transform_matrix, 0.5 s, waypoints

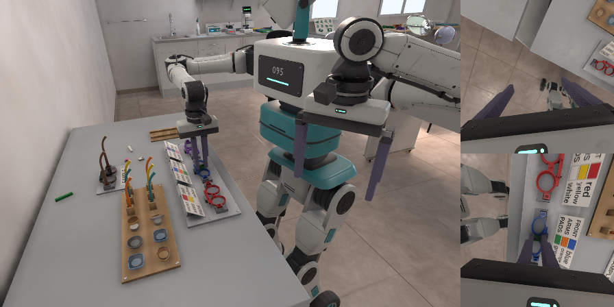R 377 -116 39, 0 0 -100, 98 -22 -1, 19. L 319 370 219, 0 0 -100, 38 -93 0, 128. Base. Camera 719 649 534, -45 -75 -48, -85 53 -3
right matrix: 0.215 0.976 -0.005 0.377 0.976 -0.215 0.004 -0.116 0.003 -0.006 -1.000 0.039; gripper: 0.019
left matrix: 0.926 0.378 0.002 0.319 0.378 -0.926 0.003 0.370 0.003 -0.002 -1.000 0.219; gripper: 0.128
base: 0.000 0.000 0.000

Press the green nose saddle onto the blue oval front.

right matrix: 0.215 0.977 -0.007 0.377 0.977 -0.215 0.003 -0.117 0.002 -0.007 -1.000 0.034; gripper: 0.000
left matrix: 0.926 0.378 0.001 0.320 0.378 -0.926 0.003 0.370 0.002 -0.002 -1.000 0.219
